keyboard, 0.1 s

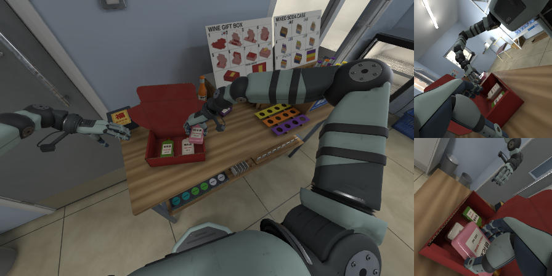R -43 445 373, 0 100 1, -99 0 12, 54, tips 12 6 104, 18 72 106, 3 73 106, -10 73 102. L -336 413 307, 34 94 5, -93 35 -11, 81, tips 13 11 103, 18 -89 104, 3 -90 105, -10 -90 102. Base. Camera 1367, 0 79 62, 100 0 0

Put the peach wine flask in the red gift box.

R> a30 f1 s4 q3 x15 thumb 1 12 -4 index -1 -7 -1 middle 0 -3 -1 ring 0 -2 0
